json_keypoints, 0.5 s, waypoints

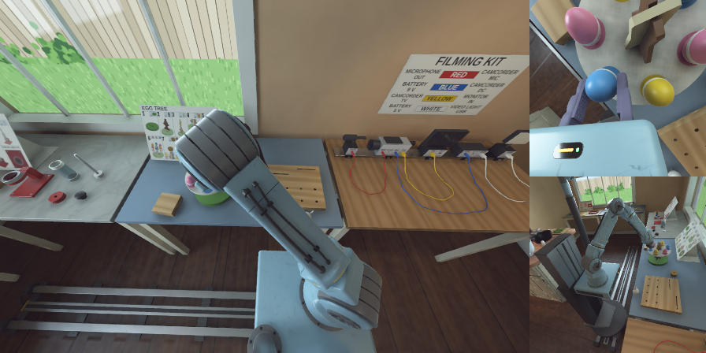R 450 439 175, 27 49 -83, 87 -49 0, 40. Base. Head 2 53. Camera 15 187 776, 61 2 -80, 4 -100 0
{"arm": {"points": [418.0, 380.1, 275.1, 424.5, 453.1, 175.5, 476.5, 424.1, 175.5]}, "base": [0.0, 0.0, 0.000], "head": [0.035, 0.920]}

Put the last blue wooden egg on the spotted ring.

{"arm": {"points": [416.1, 380.8, 266.7, 426.8, 451.4, 167.1, 470.4, 427.2, 167.1]}, "base": [0.0, 0.2, 0.000], "head": [0.034, 0.920]}
